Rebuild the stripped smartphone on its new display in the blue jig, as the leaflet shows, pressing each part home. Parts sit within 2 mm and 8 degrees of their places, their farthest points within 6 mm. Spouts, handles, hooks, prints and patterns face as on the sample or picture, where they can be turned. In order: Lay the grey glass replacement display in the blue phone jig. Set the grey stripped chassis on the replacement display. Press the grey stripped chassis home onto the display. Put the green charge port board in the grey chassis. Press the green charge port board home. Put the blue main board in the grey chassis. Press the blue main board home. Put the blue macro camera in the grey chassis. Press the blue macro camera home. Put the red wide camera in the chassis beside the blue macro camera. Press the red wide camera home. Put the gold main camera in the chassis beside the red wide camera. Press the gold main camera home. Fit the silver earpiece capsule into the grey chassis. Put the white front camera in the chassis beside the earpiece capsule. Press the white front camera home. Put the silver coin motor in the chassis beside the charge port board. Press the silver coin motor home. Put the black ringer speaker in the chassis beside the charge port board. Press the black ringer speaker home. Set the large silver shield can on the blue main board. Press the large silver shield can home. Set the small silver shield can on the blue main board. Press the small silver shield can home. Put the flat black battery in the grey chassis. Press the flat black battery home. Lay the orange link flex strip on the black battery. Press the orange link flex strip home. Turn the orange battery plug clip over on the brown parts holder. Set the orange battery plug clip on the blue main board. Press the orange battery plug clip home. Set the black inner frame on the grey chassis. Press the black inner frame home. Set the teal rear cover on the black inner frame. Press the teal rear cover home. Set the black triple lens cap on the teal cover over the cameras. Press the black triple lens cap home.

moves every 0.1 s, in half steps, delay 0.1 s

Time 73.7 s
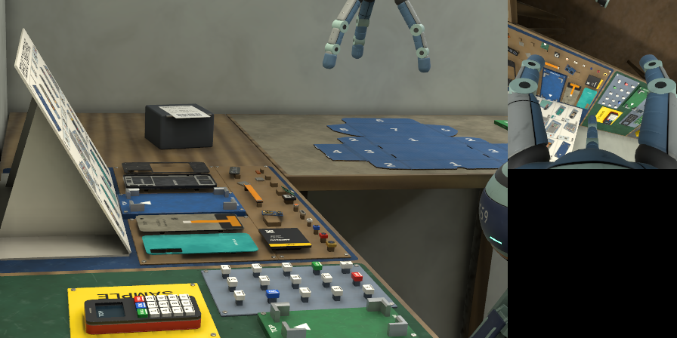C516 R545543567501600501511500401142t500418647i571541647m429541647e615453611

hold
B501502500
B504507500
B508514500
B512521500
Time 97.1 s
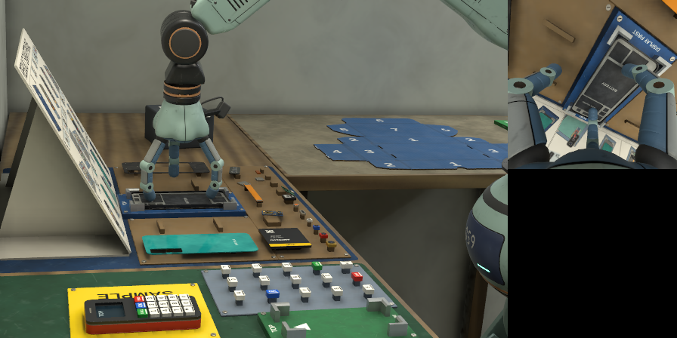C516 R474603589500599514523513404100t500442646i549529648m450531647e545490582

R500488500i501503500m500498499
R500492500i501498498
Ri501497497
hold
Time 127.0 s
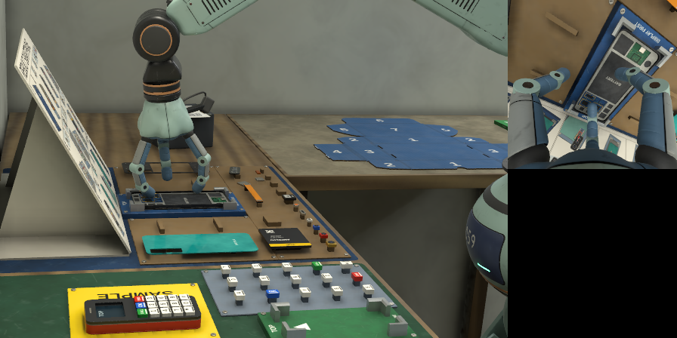C516 R470603589511599511522508403073t500454647i540523647m464521643e539499582

R505536504m495503504
R506534506505500492500m493504505
hold
R508530505m490505507
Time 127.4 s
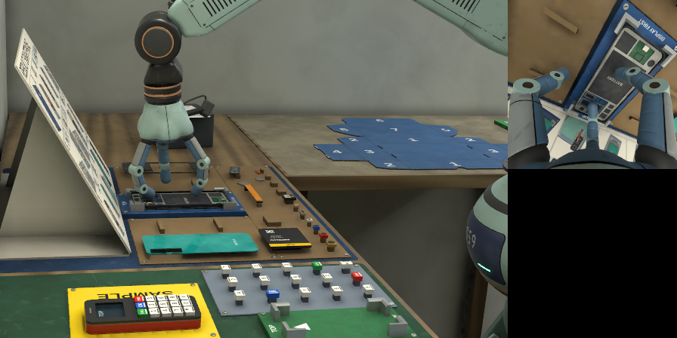C516 R470604589509599510523508403072t500454647i540523647m465521642e539499583

R508522505m489505507
R508510505m488506507
R507500503m488506506
R504492502m488506505
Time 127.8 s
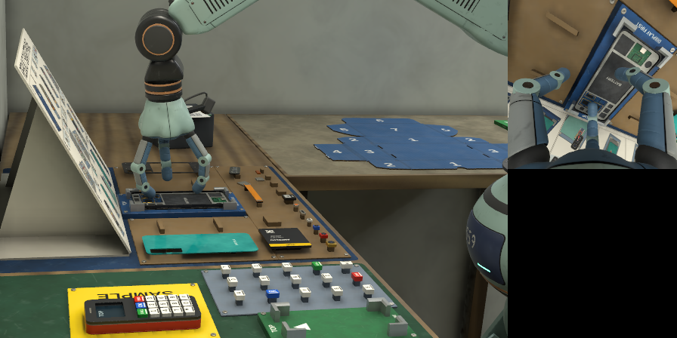C516 R471602590511599510522508403075t500454647i540523647m462522648e540498583

R500488500m489506503
R499488498m491505501
Rm500500498
Rm507496497
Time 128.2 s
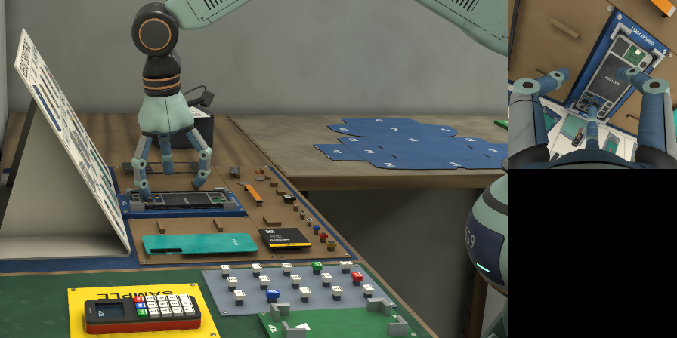C516 R471600590513598512523509403082t500454647i540523647m452527650e540498582

Rm508496497
R500500500
hold
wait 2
R513500494t500508493i489494488m510494488
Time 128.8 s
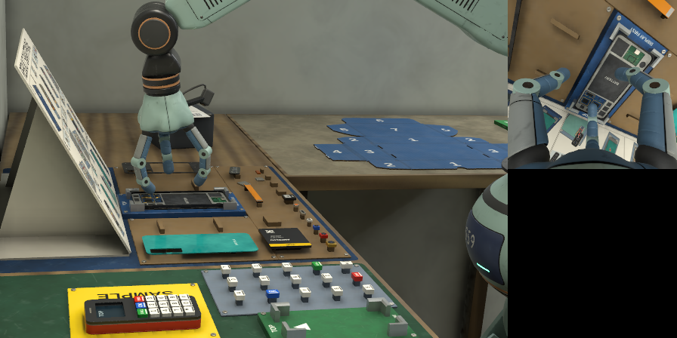C516 R471600590513598512523509403076t500454647i540523647m460523647e540498582

R528500484498500501500t500512489m511494488
R552500469497500502500t500512487i489494488m511494487
R574500460496500505500t500511491i491495494m509495494
R592498450494500506500t500507496i491495497m509494497
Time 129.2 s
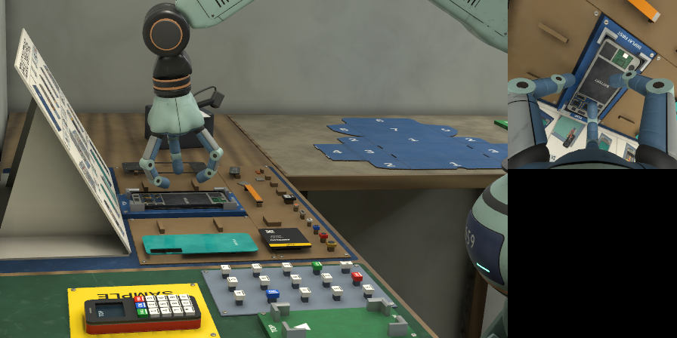C516 R479600585512599511523508403049t500467635i528516634m472516634e546488580

R598498446494500506500i490494499m509494499
R600500445493500504500t500503500i489494500m511494500
R601502442493500504500t500505500i496498500m505498500
R600500445493500504500t500507500i495497500m505498500
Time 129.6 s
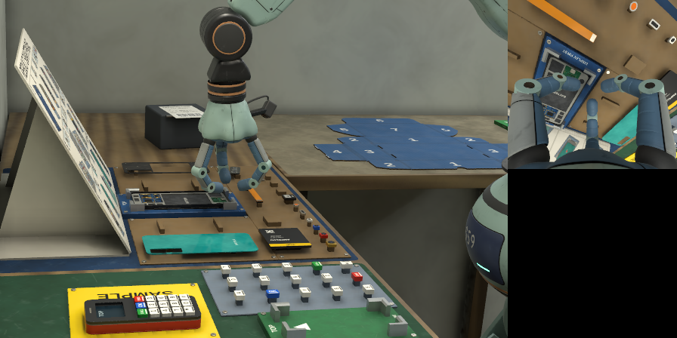C516 R501600573507600507522505403027t500473633i516509633m483510633e559474575

R600500445493500504500i499499499m501499499
R595500448493502504500t500506496i489494493m510494493
R584502453493502504500t500504500i498499500m502498500
R564506466t500504500
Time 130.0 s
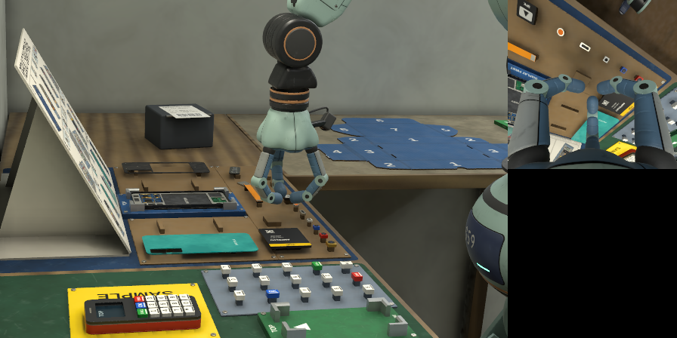C516 R522600561502600502521502402013t500481631i510506630m489506630e571466572

R541512478497500499500t500503501
R518516488t500506496i493496495m508496495
R505516497t500502500i501501500m499501500
R500510500i502501501
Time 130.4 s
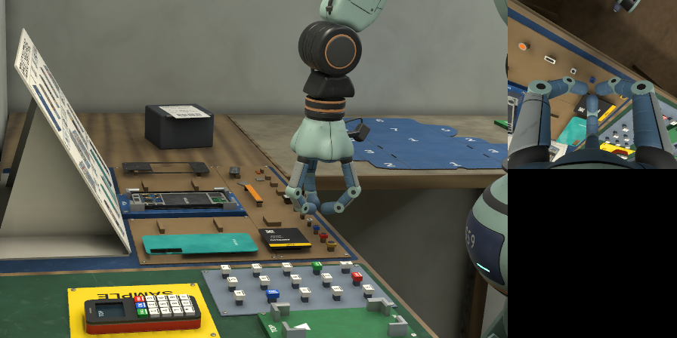C516 R530603556501600501521500402006t500487630i509505630m491505630e571466571

hold
hold
hold
hold
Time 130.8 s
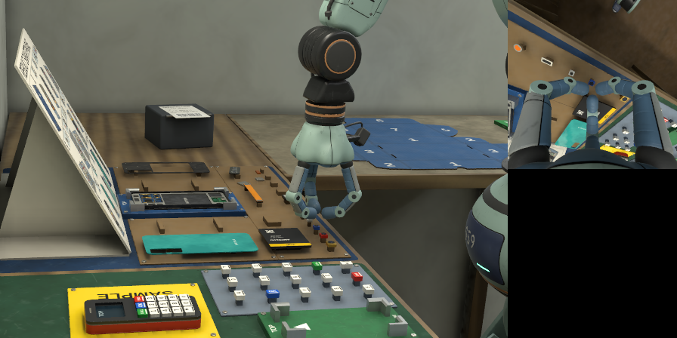C516 R529603557501600500522500402013t500486632i512507632m487507632e571466571

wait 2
R500506500501500502500
R500512500
R500514500
R498516501498500501500
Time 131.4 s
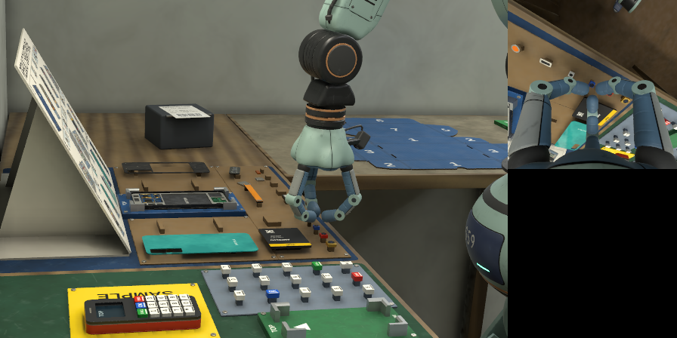C516 R529605557501600501522501402013t500486632i512507632m487507632e570466570

R498514501
R501510502
R500506500
R500504500
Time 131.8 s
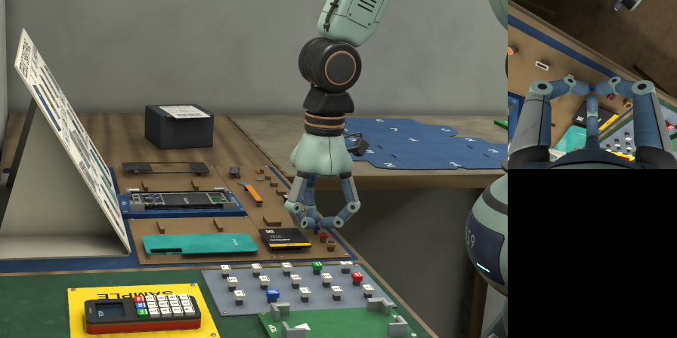C516 R529608557500600500522500402013t500486632i512507632m487507632e568468570

hold
R500502500
hold
hold
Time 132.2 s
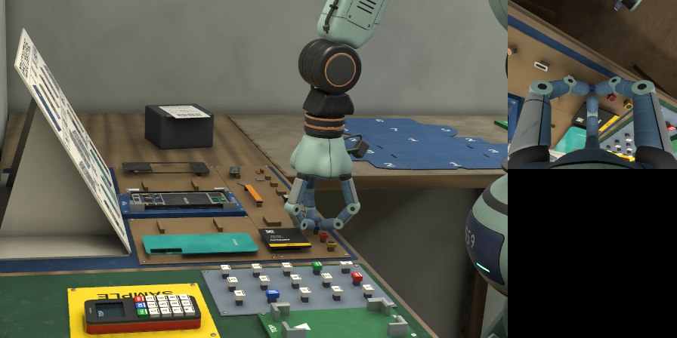C516 R529608557500600500521500402013t500486632i512507632m487507632e567468570

Rt500505500i496498500m504498500
hold
Ri496498500m504498500
R503498501t500504500i496497500m504497500
Rt500500499i499499499m501499499
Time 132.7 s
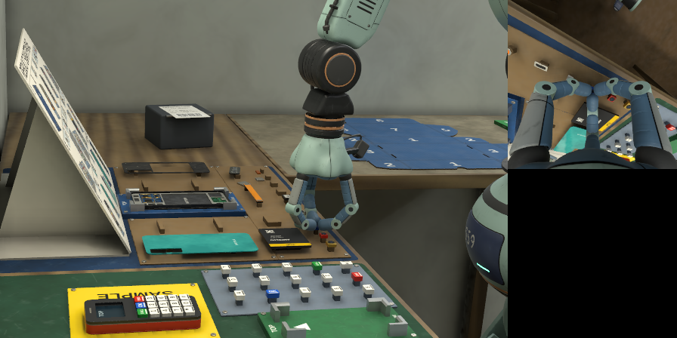C516 R529608557500600500521500402006t500490632i509506633m490506632e567468570

R500502500t500500499
hold
hold
R500500500
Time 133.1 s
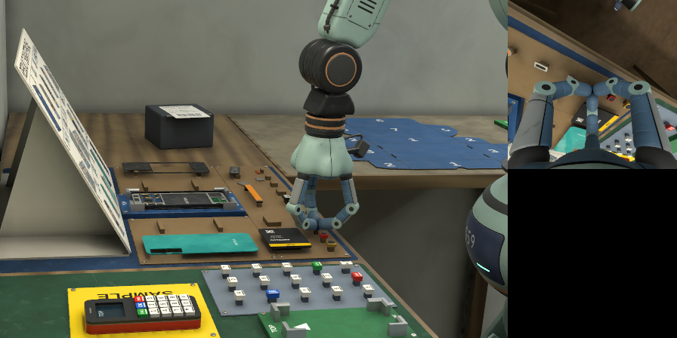C516 R529608557500600500522500402006t500490632i509505632m490505632e568468570

hold
hold
R500492500
R498482501
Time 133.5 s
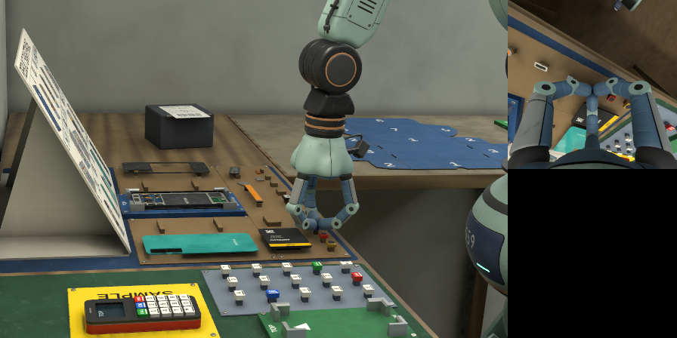C516 R529608557500600500521500402006t500490632i509505632m490505632e568468570

R492476503
R480476506
R451484513
R425494520
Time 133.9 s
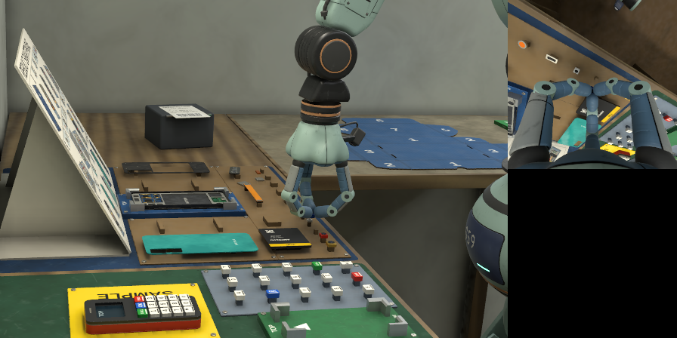C516 R526603558500600500521500402006t500490632i509505632m490505632e570466571

R406500527
R395500529501498502500i498500499
R390500533
R390500533
